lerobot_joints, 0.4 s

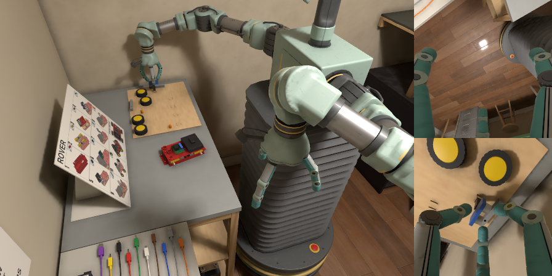R joints 94 63 -107 60 -110 95 -122, 507 -579 74, 0 0 -100, -2 -100 0, 40, tips 0 -28 147, 24 14 146, -24 14 146. L joints 133 72 -101 120 -117 141 -93, 333 368 313, 0 0 -100, 0 -100 0, 142, tips 0 82 147, 71 -41 147, -71 -41 147. Torso joints 329. Base. Camera 596 734 825, -20 -72 -67, -96 29 -2
{"right_j1.pos": 94.2, "right_j2.pos": 62.8, "right_j3.pos": -107.0, "right_j4.pos": 59.5, "right_j5.pos": -110.3, "right_j6.pos": 95.3, "right_j7.pos": -121.9, "right_grip.pos": 28, "right_thumb_x.pos": 0.0, "right_thumb_y.pos": -28.1, "right_thumb_z.pos": 146.7, "right_index_x.pos": 23.9, "right_index_y.pos": 13.6, "right_index_z.pos": 146.1, "right_middle_x.pos": -24.4, "right_middle_y.pos": 14.2, "right_middle_z.pos": 146.4, "left_j1.pos": 133.2, "left_j2.pos": 71.8, "left_j3.pos": -100.7, "left_j4.pos": 120.0, "left_j5.pos": -116.9, "left_j6.pos": 140.5, "left_j7.pos": -92.7, "left_grip.pos": 100, "left_thumb_x.pos": 0.0, "left_thumb_y.pos": 82.0, "left_thumb_z.pos": 146.6, "left_index_x.pos": 71.1, "left_index_y.pos": -41.1, "left_index_z.pos": 146.5, "left_middle_x.pos": -71.1, "left_middle_y.pos": -41.0, "left_middle_z.pos": 146.5, "t1.pos": 328.6, "forward.pos": 0.0, "left.pos": 0.0, "turn_left.pos": 0.0}

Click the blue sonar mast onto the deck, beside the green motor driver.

{"right_j1.pos": 93.1, "right_j2.pos": 62.7, "right_j3.pos": -106.6, "right_j4.pos": 59.4, "right_j5.pos": -109.9, "right_j6.pos": 94.1, "right_j7.pos": -121.4, "right_grip.pos": 25, "right_thumb_x.pos": 0.0, "right_thumb_y.pos": -24.1, "right_thumb_z.pos": 146.7, "right_index_x.pos": 20.9, "right_index_y.pos": 12.6, "right_index_z.pos": 146.1, "right_middle_x.pos": -21.4, "right_middle_y.pos": 12.2, "right_middle_z.pos": 146.3, "left_j1.pos": 133.2, "left_j2.pos": 71.8, "left_j3.pos": -100.7, "left_j4.pos": 120.0, "left_j5.pos": -116.9, "left_j6.pos": 140.6, "left_j7.pos": -92.7, "left_grip.pos": 100, "left_thumb_x.pos": 0.0, "left_thumb_y.pos": 82.0, "left_thumb_z.pos": 146.6, "left_index_x.pos": 71.1, "left_index_y.pos": -41.1, "left_index_z.pos": 146.5, "left_middle_x.pos": -71.1, "left_middle_y.pos": -41.1, "left_middle_z.pos": 146.5, "t1.pos": 328.7, "forward.pos": 0.0, "left.pos": 0.0, "turn_left.pos": 0.0}
